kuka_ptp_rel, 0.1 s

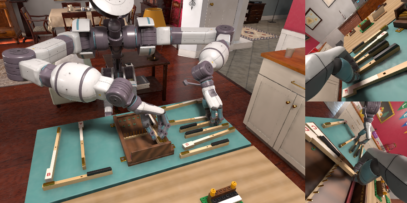R joints 130 27 -98 93 109 -40 -51, 778 132 67, 33 14 -93, -23 97 7, 7, tips 21 43 154, 29 71 156, 5 70 154. L joints 142 82 -116 125 44 -63 66, 675 433 26, 9 11 -99, -98 -17 -11, 7, tips 21 -44 154, 30 -71 156, 6 -72 155. Torso joints 288. Base. Camera 1414 -12 651, -83 16 -54, 18 98 1

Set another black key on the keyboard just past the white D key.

R: GRIP(6.0)
R: SET_thumb({thumb_x 0.5, thumb_y -2.2, thumb_z 0.6})
R: SET_index({index_x 0.0, index_y 3.5, index_z 1.0})
L: PTP_REL {A1 0.48, A2 0.07, A3 1.01, A4 0.26, A5 1.30, A6 0.74, A7 -2.32}
L: GRIP(0.0)
